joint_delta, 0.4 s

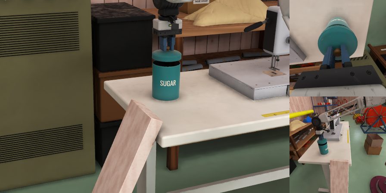R joints -2 27 12 69 0 72 2, 1034 33 196, 0 0 -100, 0 100 0, 19. Camera -476 758 620, 86 -36 -35, -39 -92 1

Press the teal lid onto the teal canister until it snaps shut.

R500501506505500488500481
